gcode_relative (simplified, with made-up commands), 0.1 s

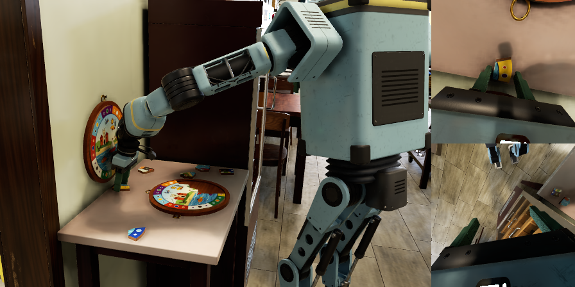R 286 -89 330, 0 0 -100, 0 100 0, 110. L 412 631 17, 14 15 -98, -72 69 0, 49. Base. Camera -816 1038 569, 80 -52 -30, -53 -85 4

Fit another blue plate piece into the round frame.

T2 G91 G1 X0.0 Y0.2 Z-0.5 A0.0 B0.0 C0.0 S35.5
